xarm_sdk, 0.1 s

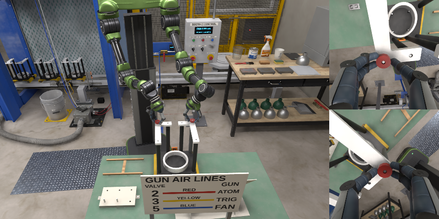R 658 -3 345, 0 0 -100, -79 -61 0, 26, tips 0 -22 145, 12 21 146, -12 21 146. L 698 216 345, 0 0 -100, -39 -92 0, 26, tips 0 22 145, 12 -21 146, -12 -22 146. Base. Camera 1797 -202 1221, -81 17 -56, 22 98 -2
right.set_servo_cartesian([657.7, -3.5, 344.9, 179.9, 0.0, -52.7])
right.set_gripper_position(177)
right.move_thumb(0.0, -22.2, 144.9)
right.move_index(11.5, 21.3, 146.0)
right.move_middle(-11.5, 20.9, 146.3)
left.set_servo_cartesian([698.4, 216.2, 345.5, 180.0, -0.1, -22.9])
left.set_gripper_position(178)
left.move_thumb(0.0, 22.4, 145.3)
left.move_index(11.5, -20.6, 145.8)
left.move_middle(-11.5, -21.6, 146.3)
base.move(0.0, 0.0, 0.0)

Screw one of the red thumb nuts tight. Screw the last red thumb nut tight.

right.set_servo_cartesian([657.4, -4.0, 345.0, 179.8, 0.1, -27.2])
right.set_gripper_position(202)
right.move_thumb(0.0, -24.3, 144.9)
right.move_index(11.5, 21.7, 145.8)
right.move_middle(-11.5, 23.2, 146.2)
left.set_servo_cartesian([699.3, 216.3, 345.2, 179.9, 0.0, 2.6])
left.set_gripper_position(200)
left.move_thumb(0.0, 23.4, 145.2)
left.move_index(11.5, -23.1, 146.0)
left.move_middle(-11.5, -23.7, 146.4)
base.move(-0.1, 0.0, 0.0)
